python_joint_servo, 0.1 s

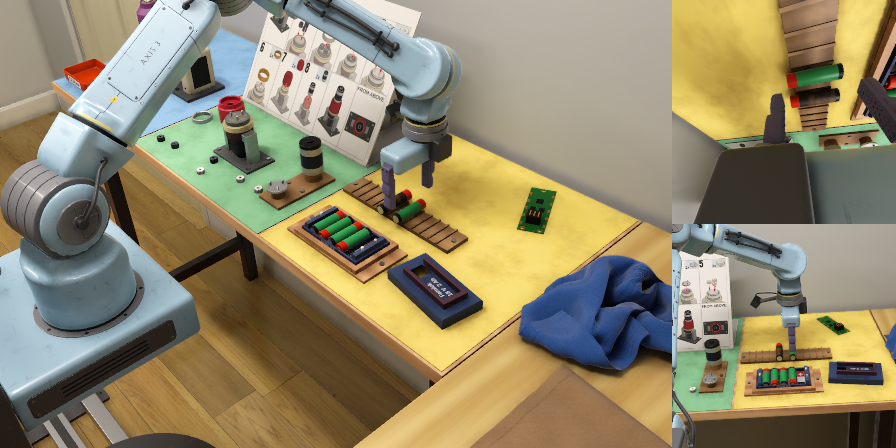R joints -8 51 -56 93 28 72 8, 559 -231 900, 1 0 -100, -100 0 -1, 72. Torso joints 476. Camera -147 -903 1549, 49 63 -60, 76 -65 -6
arm.servo_j([-0.144, 0.897, -0.974, 1.630, 0.482, 1.264, 0.146])
arm.gripper.move(0.072)
torso.move(0.476)

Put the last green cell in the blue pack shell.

arm.servo_j([-0.147, 0.917, -0.983, 1.641, 0.512, 1.256, 0.117])
torso.move(0.475)
